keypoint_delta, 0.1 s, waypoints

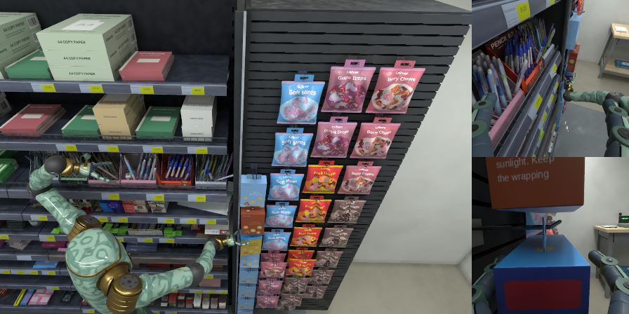R 66 1110 795, 97 -21 13, 13 -3 -99, 66, tips 0 -40 97, 0 37 97. L -472 693 782, 88 39 27, 28 3 -96, 83, tips 0 50 96, 0 -49 97. Camera 2102, 1 62 79, 100 -1 0

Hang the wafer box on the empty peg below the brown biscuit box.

R500500502502499492499501501t500503500i500501499 L500499499501501501501501501
